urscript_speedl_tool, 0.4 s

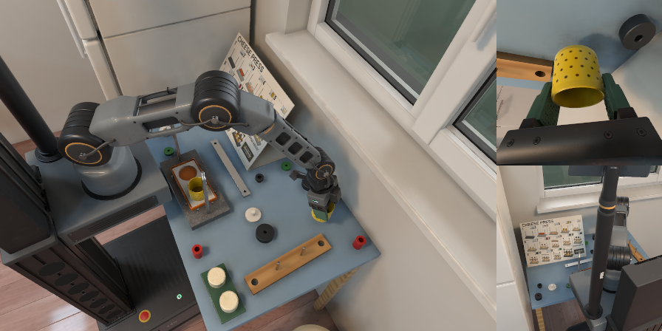R 262 876 483, 30 94 -17, 51 -1 86, 59. Base. Camera 965, 2 81 59, 100 -3 0

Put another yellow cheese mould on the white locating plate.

speedl(in_tool([0.118, -0.043, -0.078, 0.24, 0.01, 0.66]), a=5)
rq_move(122)
set_base([0.000, 0.000, 0.000])
